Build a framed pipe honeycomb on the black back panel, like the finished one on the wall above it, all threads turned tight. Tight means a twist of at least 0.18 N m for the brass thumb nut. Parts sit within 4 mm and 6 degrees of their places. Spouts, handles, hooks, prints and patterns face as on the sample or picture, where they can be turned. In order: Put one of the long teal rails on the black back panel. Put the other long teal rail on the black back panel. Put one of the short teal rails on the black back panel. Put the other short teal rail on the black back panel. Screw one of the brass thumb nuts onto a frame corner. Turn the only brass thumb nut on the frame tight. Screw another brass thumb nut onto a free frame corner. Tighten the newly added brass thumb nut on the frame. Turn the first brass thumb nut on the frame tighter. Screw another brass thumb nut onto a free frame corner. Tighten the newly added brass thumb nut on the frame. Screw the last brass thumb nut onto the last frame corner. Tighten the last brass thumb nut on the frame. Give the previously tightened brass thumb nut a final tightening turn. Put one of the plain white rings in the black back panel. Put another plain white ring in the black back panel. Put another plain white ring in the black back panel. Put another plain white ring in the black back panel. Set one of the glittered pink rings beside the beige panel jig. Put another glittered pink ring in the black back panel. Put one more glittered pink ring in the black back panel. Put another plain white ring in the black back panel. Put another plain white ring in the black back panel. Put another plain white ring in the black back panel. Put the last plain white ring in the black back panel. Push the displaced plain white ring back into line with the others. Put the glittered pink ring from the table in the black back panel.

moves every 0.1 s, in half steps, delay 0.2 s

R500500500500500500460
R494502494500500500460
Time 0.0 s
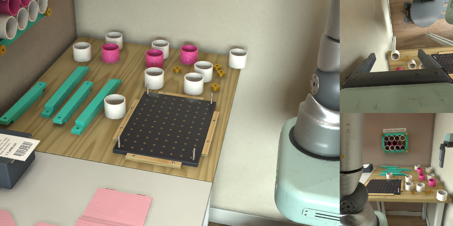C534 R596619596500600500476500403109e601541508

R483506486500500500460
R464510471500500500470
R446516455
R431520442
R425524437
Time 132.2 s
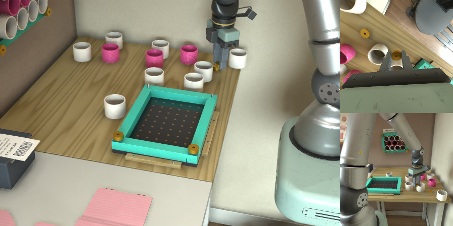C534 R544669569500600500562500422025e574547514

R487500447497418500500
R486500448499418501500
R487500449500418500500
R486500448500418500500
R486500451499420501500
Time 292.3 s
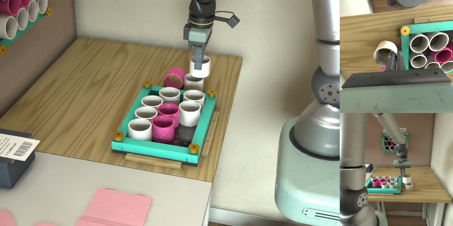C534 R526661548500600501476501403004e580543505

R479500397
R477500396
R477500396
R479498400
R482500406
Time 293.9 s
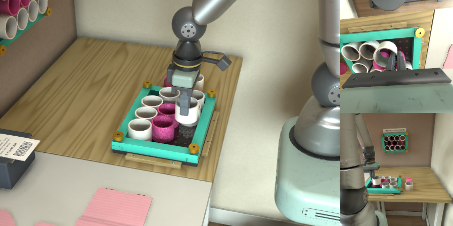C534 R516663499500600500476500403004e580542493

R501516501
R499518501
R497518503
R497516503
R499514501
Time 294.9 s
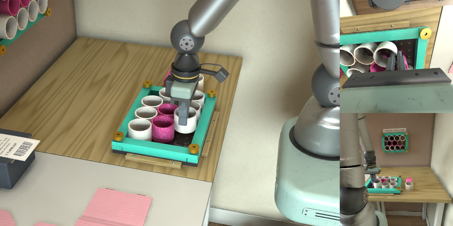C534 R516673500500600500476500403004e572544495

R500512500
R500508500
hold
hold
R500500500
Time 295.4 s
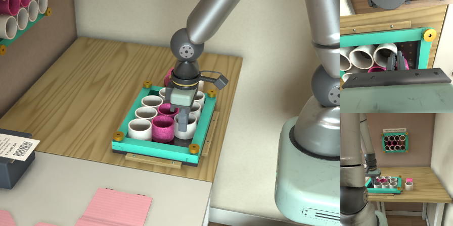C534 R516676500500600500476500403004e570545495

hold
hold
hold
R500500500500500500512
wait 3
R500494500
R500480500
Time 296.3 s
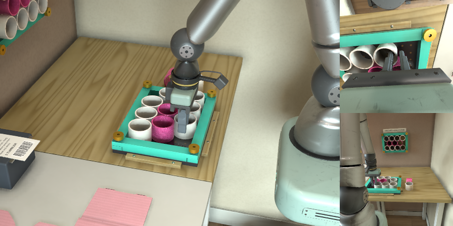C534 R516676500500600500476500403016e570545495

R500470508
R504466528
R506470552
R512484580
R515496600
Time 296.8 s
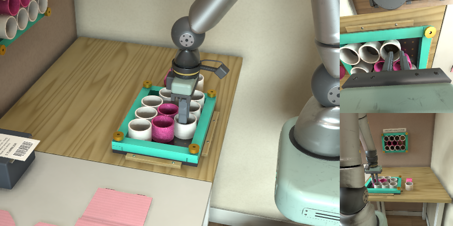C534 R517668509499600500476500403016e576543496

R516500609
R516500609
R516500609
R517500607
R517500604
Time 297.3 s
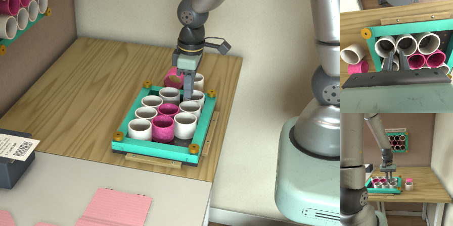C534 R521668538500600500476500403016e575544504

R514504596
R509512578
R508518555
R505518530
R502516513
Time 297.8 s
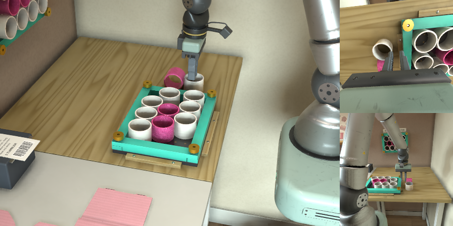C534 R524671558500600500476500403016e571548514

hold
hold
hold
hold
R499508499
R499518499
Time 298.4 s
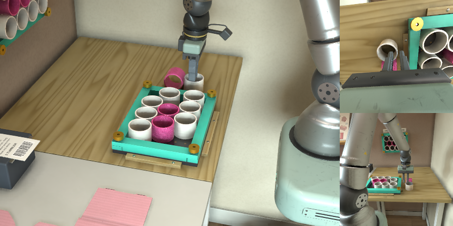C534 R524673560500600500476500403016e569549516

R499524499
R500526500
R500520500
R501514499
R501508499
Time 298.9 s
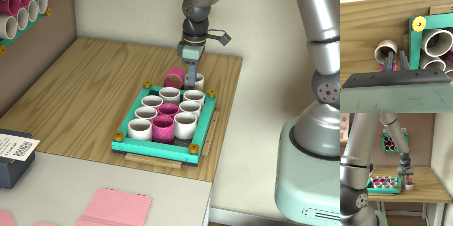C534 R524678560500600500476500403016e566551518

hold
hold
R500500500500500500484
hold
hold
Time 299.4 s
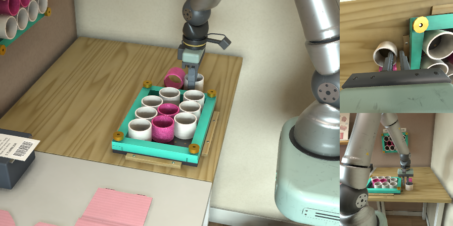C534 R524679560500600500476500403015e566551519

hold
hold
hold
R500486500
R500470500
R500448500
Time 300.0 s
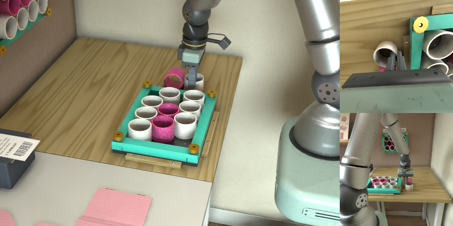C534 R524679560500600500476500403004e566551518

R499430499
R498432487
R495446470
R491470442
R488488417
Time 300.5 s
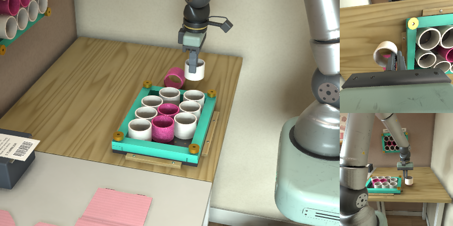C534 R524664558500600500476500403004e575545510

R485498406
R483500401
R485500400
R485500400
R485500400
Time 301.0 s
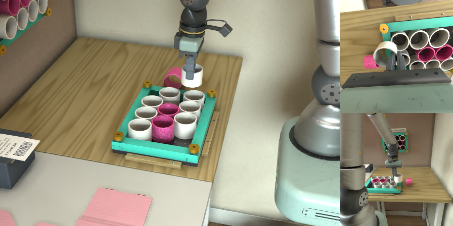C534 R520661534500600501476501403004e580542500

R483500401
R483500401
R483500401
R486500404
R486502413
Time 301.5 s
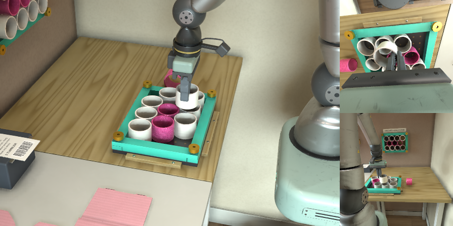C534 R515661504500600501476501403004e582542494

R488504428
R490508444
R495510465
R498512482
R500508494
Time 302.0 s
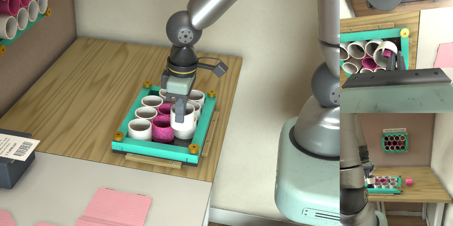C534 R513662487500600500476500403004e579542491

R499502499
hold
hold
R499504501
R499510501
R500514500
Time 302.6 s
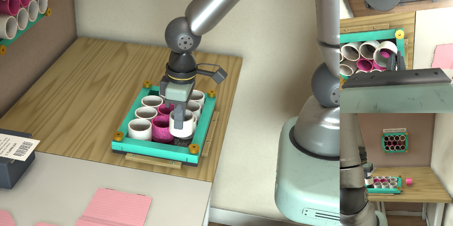C534 R512664485500600500476500403004e577543491

R501516501
R500518503
R499518504
R497516503
R499514501
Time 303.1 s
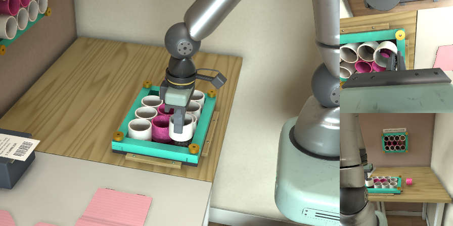C534 R512668486500600500476500403004e574544492

R500514500
R501516499
R500522500
R500524500
R500520500
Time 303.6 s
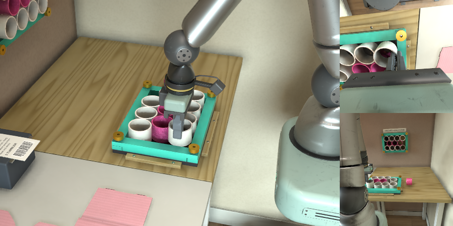C534 R512673486500600500476500403004e570545492

R500514500
hold
hold
hold
R500500500500500500512
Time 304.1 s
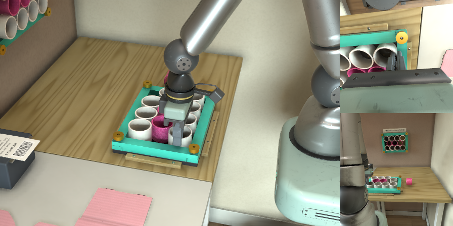C534 R512676486500600500476500403004e567546492

hold
hold
hold
R500492500
R500480500
R500458506
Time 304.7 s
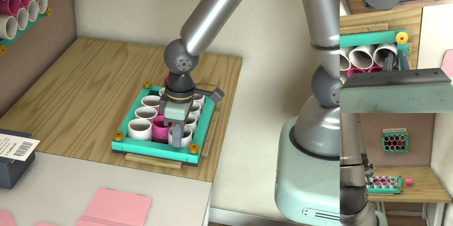C534 R512676486500600500476500403016e567546492

R500432511
R504420528500500500540
R508426555501500499540
R509434572500500500540
R509440575500500500540
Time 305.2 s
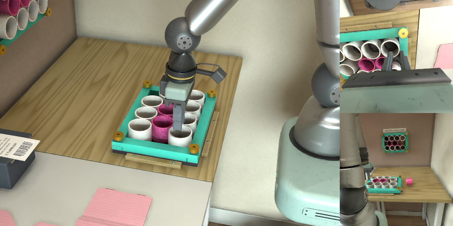C534 R512661491500600500476500403049e582542492

R509446569500500500536
R507456556
R507470539
R503482525
R500490514
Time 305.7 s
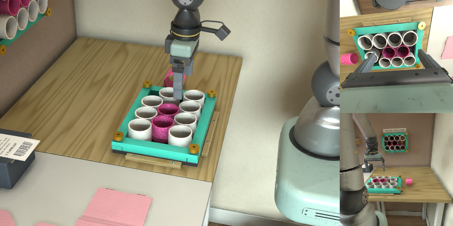C534 R515646509499600500476500403110e591540493

hold
hold
hold
R497508511501500499460
R495516526501500499460
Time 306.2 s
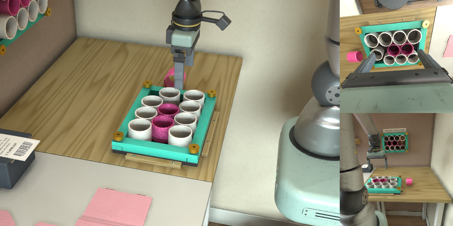C534 R515644511500600500476500403110e591540493

R491530550500500500460
R488542568500500500460
R485550582500500500460
R484552587500500500461
R484552584
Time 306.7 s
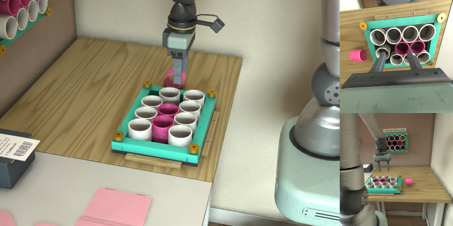C534 R512654528500600500476500403017e581542498

R485552577
R490548560
R494544541
R495534520
R499522507
